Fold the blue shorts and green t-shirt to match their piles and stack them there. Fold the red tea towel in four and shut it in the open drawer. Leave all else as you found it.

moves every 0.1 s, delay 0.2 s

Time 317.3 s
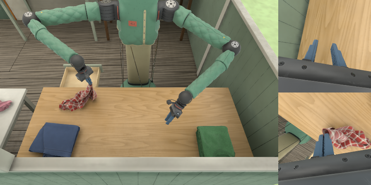C555 R412755447521598495438509422002e308684535 L547779382447573456498551586034e663710494

R523460486498491493500 L500492515506501506500
R522459486498491493500 L501492515506501506500
R523460486498491493500 L500492516506501506500
R522461487498492493500 L500491516506501506500
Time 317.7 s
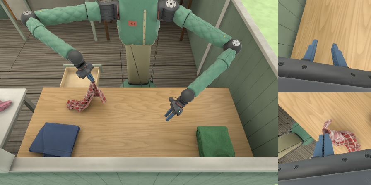C555 R421738440532595496449513415002e310679529 L546777388441572463495543590037e666710497

R522460487498492493500e511488476 L500491516506501506500e502502503
R523459487498492493500e512488475 L500491516506501506500
R523460488498492493500e513488475 L499491515505501506503
R522460488498491493500 L500491515506501506500
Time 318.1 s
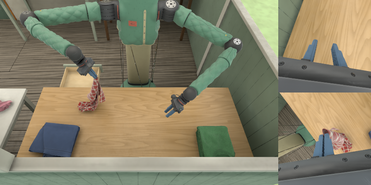C555 R430721434541591498461515409002e314675521 L546773394434569470493534594037e668710501

R522460489497492493500 L500492516506501506500
R523458489497492493500 L500491516506501506500
R523459490496493492500e513491478 L499491516506502506500
R522460490495494492500e512490481 L499491515505502505500
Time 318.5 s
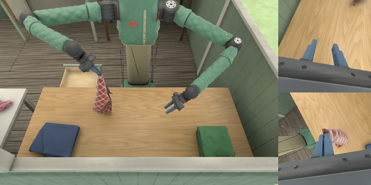C555 R440704429550586500475515404002e318670513 L546770400428565477492525596040e671711505

R521459490495495492500e513492480 L500491515506502505500
R522458491495495492500e514493479 L500491515506503505500
R523458491495494491500e514493479 L500490515506503506500
R522458491495494491500e515492479 L499491516505503506503
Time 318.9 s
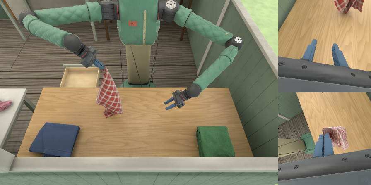C555 R449687424560580499484511402002e323666507 L546767406422561485493516598040e672712508

R522459491495495492500 L499491515505502505500
R522459492495495492500 L499490515506502505500
R522458493495494491500 L500490516506503505500
R521459494495494491500e518493478 L500491515506503505500
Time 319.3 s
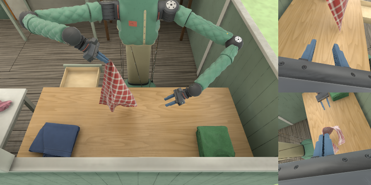C555 R459670420569572499493505400002e328663500 L545763412417556492496508600043e674713511

R517466495496496493500 L499492512504502504500
R512475497497497495500 L499493509503501503500
R506486499 L499496506502501502500
R501495501
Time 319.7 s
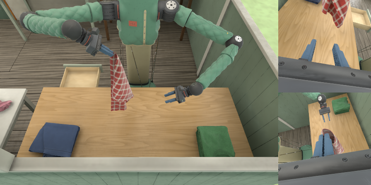C555 R467656417576565501501500400002e333660495 L545761417414551498498501600043e675714513

hold
hold
hold
hold
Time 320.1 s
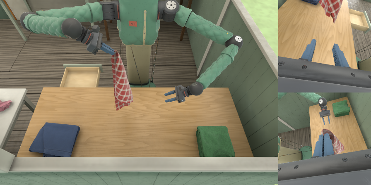C555 R467655417577564501501500400002e333660494 L545761418413550499499500600043e675715514

hold
R499499501 L499499500
hold
hold
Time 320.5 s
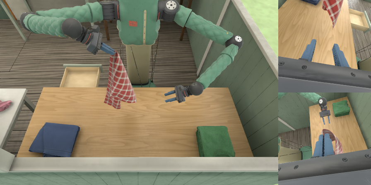C555 R467655417577564501501500400002e333660494 L545761417413550499499500600043e675715513

R499499502
hold
hold
hold
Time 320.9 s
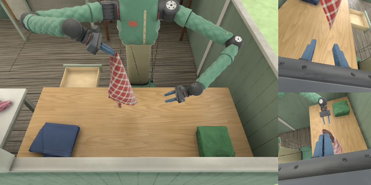C555 R467656417577564501501500400002e333660494 L545761417413550499499500600043e675715513

hold
hold
hold
hold
